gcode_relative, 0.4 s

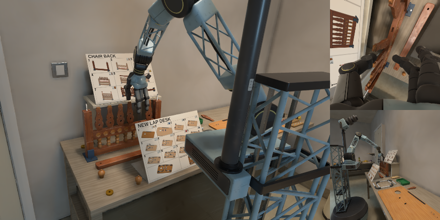R 653 321 1061, 29 9 -95, -86 -41 -31, 42, tips 0 -35 176, 30 91 178, 0 31 178, -30 91 178. Base. Camera -519 640 1469, 85 -38 -35, -39 -92 6

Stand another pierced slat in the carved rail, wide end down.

G91 G1 X24.1 Y1.7 Z-6.3 A0.0 B6.9 C-11.3 S42.1
